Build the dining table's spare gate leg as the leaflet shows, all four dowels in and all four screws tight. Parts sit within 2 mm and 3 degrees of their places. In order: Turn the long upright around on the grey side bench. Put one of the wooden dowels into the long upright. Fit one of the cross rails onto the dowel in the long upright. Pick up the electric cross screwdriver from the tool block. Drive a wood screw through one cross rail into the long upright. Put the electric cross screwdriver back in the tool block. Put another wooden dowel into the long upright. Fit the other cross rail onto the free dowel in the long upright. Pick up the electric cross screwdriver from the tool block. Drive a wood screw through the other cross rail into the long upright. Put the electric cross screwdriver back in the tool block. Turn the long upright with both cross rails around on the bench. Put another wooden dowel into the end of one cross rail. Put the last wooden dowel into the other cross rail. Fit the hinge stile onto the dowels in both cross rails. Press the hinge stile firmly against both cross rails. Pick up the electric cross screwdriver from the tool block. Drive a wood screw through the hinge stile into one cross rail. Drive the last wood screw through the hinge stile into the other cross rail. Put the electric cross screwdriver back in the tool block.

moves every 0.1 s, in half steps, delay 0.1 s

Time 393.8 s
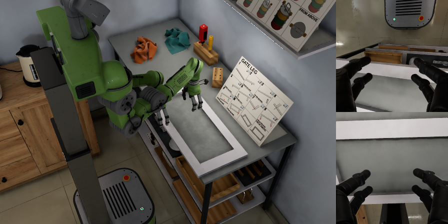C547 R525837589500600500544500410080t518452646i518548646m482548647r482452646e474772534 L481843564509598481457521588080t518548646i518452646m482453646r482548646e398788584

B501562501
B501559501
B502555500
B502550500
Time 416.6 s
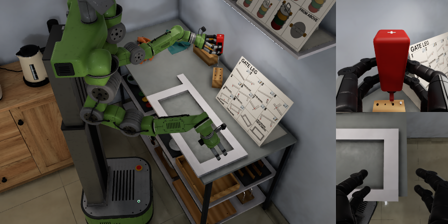C547 R551828499533593518547500412090t518447647i518553646m482553647r482447647e456785501 L571800657595524481480500402034t519524644i518474645m482474645r482525645e450782622

L508534471500510500500t500457473i500560452m500558452
L500536489
L499528496
L496516498
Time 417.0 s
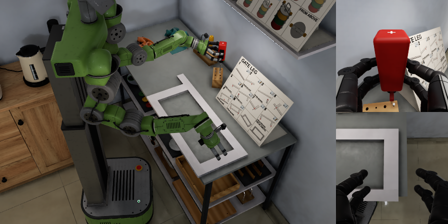C547 R551828499533593518547500412090t518447647i518553646m482553647r482447647e456785501 L573808651594524475474500403034t519524644i518474645m482475645r482525645e452784622

hold
hold
hold
L503502489
L508506482e506496497
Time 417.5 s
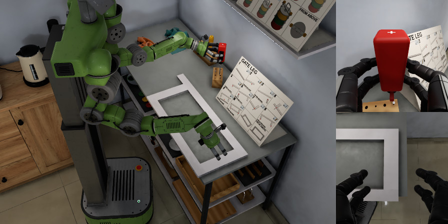C547 R551828499533593518547500412090t518447647i518553646m482553647r482447647e456785501 L573809651594524475474500403034t519524644i518474645m482475645r482525645e452785622

L505504485
L499502493
L497504497
L499504499
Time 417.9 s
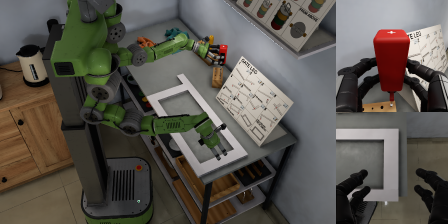C547 R551828499533593518547500412090t518447647i518553646m482553647r482447647e455784501 L575811649594525475474500403034t519524644i518474645m482475645r482525645e452785621

L497506500
L497508500
L497506500
L497506497
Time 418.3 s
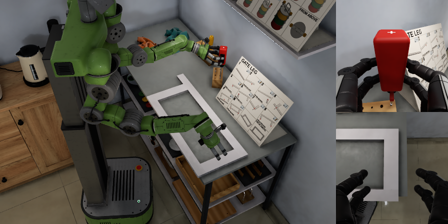C547 R551828499533593518547500412090t518447647i518553646m482553647r482447647e455784501 L575813649594524475474500403034t519524644i518474645m482475645r482525645e453786621

L497506497
L496506498
hold
L499506499
